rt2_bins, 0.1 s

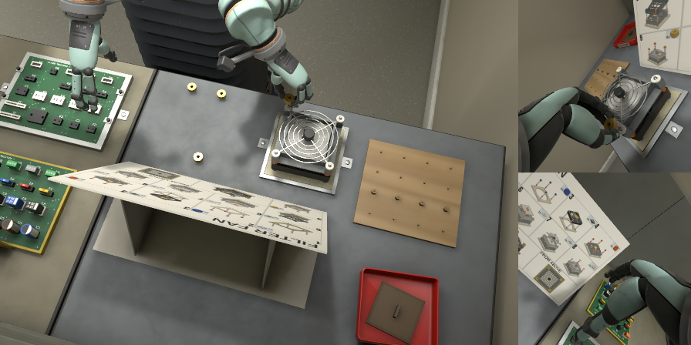R 462 15 244, 0 0 -100, 100 0 0, 81, tips 13 -10 103, 18 89 104, 3 90 105. L 336 312 116, 0 1 -100, -23 -97 -1, 15, tips 13 -25 104, 20 -52 105, 6 -52 105. Base. Camera 841 386 933, -38 -10 -92, -25 97 0

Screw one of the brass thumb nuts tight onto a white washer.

0 128 128 128 128 128 128 0 128 128 128 128 128 128 128 128 128 128 128 124 128 128 128 254 128 128 128 128 128 128 128 128 128 128 128 128
